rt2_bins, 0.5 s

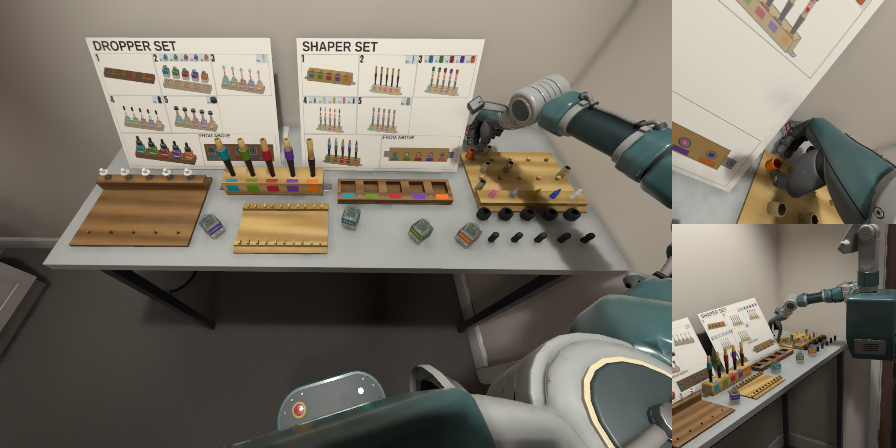R 580 -528 50, 0 -1 -100, 94 -35 0, 24, tips 15 28 124, 24 66 125, 6 67 125, -10 40 66, -21 39 59. Base. Camera 121 -23 533, 53 -14 -83, -25 -97 0

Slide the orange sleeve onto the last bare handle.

0 128 128 117 128 128 128 205 128 130 128 128 127 128 128 126 128 128 128 129 128 129 128 128 128 128
